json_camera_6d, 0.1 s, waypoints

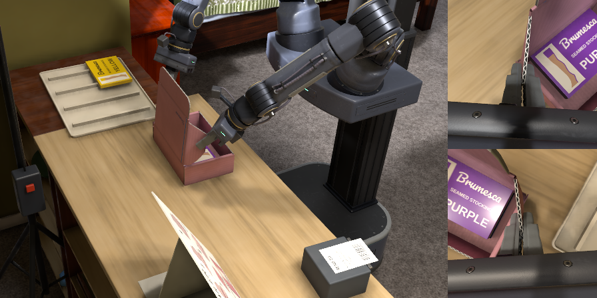R -168 -170 1855, -31 92 26, -86 -38 35, 2. L -57 -14 1672, -68 48 56, 30 -51 81, 2. Base. Camera 1870, 4 -79 -61
{"right": {"position": [-0.168, -0.170, 1.855], "rotation": [-0.417, 0.113, -0.902, -0.856, -0.383, 0.348], "gripper": 0.002}, "left": {"position": [-0.057, -0.014, 1.672], "rotation": [-0.672, -0.712, -0.204, 0.299, -0.512, 0.805], "gripper": 0.002}, "base": [0.000, 0.000, 0.000]}

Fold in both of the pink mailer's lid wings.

{"right": {"position": [-0.157, -0.166, 1.857], "rotation": [-0.510, 0.005, -0.860, -0.759, -0.474, 0.447], "gripper": 0.002}, "left": {"position": [-0.051, -0.018, 1.685], "rotation": [-0.664, -0.656, -0.360, 0.076, -0.537, 0.840], "gripper": 0.003}, "base": [0.000, 0.000, 0.000]}
